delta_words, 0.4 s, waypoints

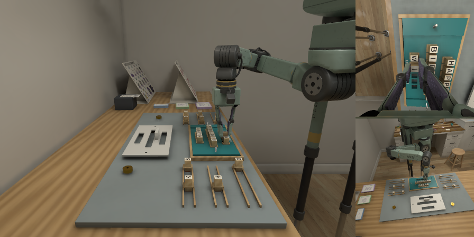R 159 269 721, 2 100 0, -100 2 2, 17. Base. Camera 340, 0 30 95, 100 2 0

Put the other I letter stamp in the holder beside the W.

R down 9 close 5 B499500500
